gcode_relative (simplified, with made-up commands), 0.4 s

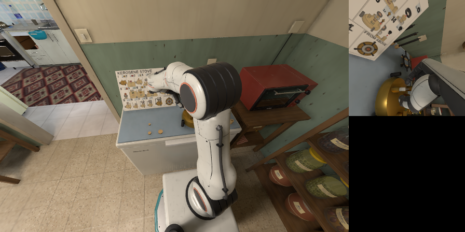R 583 -19 139, -30 -44 -84, 77 -64 6, 24, tips 21 34 176, 21 98 178, 9 62 104, -14 57 94, -30 56 84. Base. Head -8 50. Camera 18 146 708, 64 -9 -77, -14 -99 0

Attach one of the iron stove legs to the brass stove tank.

G91 G1 X10.8 Y0.4 Z39.9 A3.5 B-2.0 C3.1 S24.1
M100 (middle) -0.1 -0.1 0.9
